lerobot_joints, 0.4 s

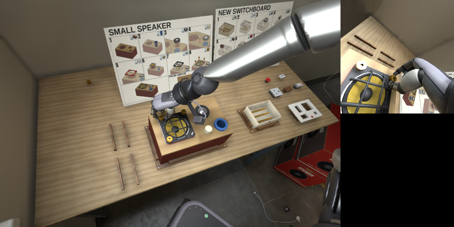R joints 147 34 1 116 12 -4 -67, 485 -191 143, 0 0 -100, 86 51 0, 9, tips 11 24 104, 13 53 105, 6 38 53, -8 37 47. Torso joints 803. Base. Camera 338 49 630, 23 -47 -85, -82 -56 9
{"j1.pos": 147.3, "j2.pos": 33.8, "j3.pos": 1.5, "j4.pos": 116.0, "j5.pos": 11.8, "j6.pos": -4.0, "j7.pos": -66.6, "grip.pos": 11, "thumb_x.pos": 10.5, "thumb_y.pos": 24.2, "thumb_z.pos": 103.7, "index_x.pos": 13.3, "index_y.pos": 53.2, "index_z.pos": 105.3, "middle_x.pos": 5.6, "middle_y.pos": 37.8, "middle_z.pos": 53.1, "ring_x.pos": -8.3, "ring_y.pos": 36.5, "ring_z.pos": 47.1, "t1.pos": 802.9, "forward.pos": 0.0, "left.pos": 0.0, "turn_left.pos": 0.0}

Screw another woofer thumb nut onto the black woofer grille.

{"j1.pos": 147.4, "j2.pos": 33.7, "j3.pos": 1.5, "j4.pos": 116.0, "j5.pos": 11.8, "j6.pos": -3.9, "j7.pos": -66.6, "grip.pos": 18, "thumb_x.pos": 11.5, "thumb_y.pos": 20.2, "thumb_z.pos": 104.7, "index_x.pos": 12.3, "index_y.pos": 57.2, "index_z.pos": 105.3, "middle_x.pos": 5.6, "middle_y.pos": 36.8, "middle_z.pos": 59.1, "ring_x.pos": -8.3, "ring_y.pos": 34.0, "ring_z.pos": 53.7, "t1.pos": 802.9, "forward.pos": -0.2, "left.pos": 0.1, "turn_left.pos": 0.0}
